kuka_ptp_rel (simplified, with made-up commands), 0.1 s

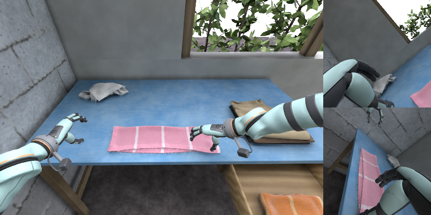R joints 114 61 -135 106 48 12 46, 510 -149 917, 9 17 -98, 49 85 19, 66, tips 12 0 105, 18 79 106, 3 79 105. L joints 11 45 -2 129 35 -57 55, 514 272 983, 60 -20 -78, -79 -1 -61, 55, tips 12 -5 104, 18 -73 105, 4 -73 105. Torso joints 241. Base. Head 0 32. Camera 151 0 1378, 78 0 -63, 0 -100 0

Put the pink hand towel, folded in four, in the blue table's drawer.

R: PTP_REL {A1 2.18, A2 -3.79, A3 -2.25, A4 -1.05, A5 -1.78, A6 2.24, A7 1.49}
R: GRIP(68.0)
R: SET_index({index_x 0.0, index_y 0.9, index_z 0.0})
L: PTP_REL {A1 0.63, A2 0.38, A3 -0.06, A4 0.45, A5 0.78, A6 -2.21, A7 1.05}
L: GRIP(54.4)
